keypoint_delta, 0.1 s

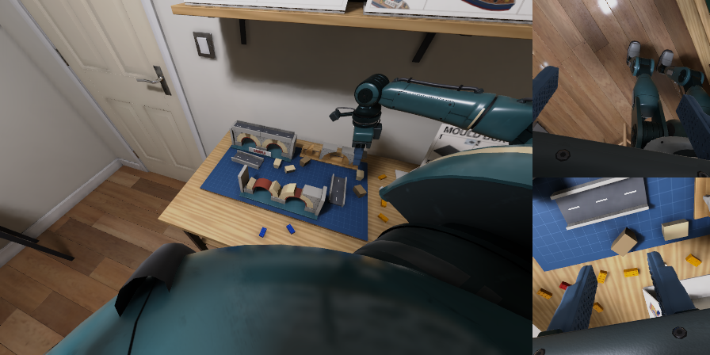R 300 404 429, 18 98 -9, 36 2 93, 48. L -390 218 31, 0 100 0, 90 0 44, 110. Base. Head -26 50. Camera 1410, 0 77 64, 100 0 0

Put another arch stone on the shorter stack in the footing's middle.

R539534526501501501500500501 L500500500 B500500500 E500499
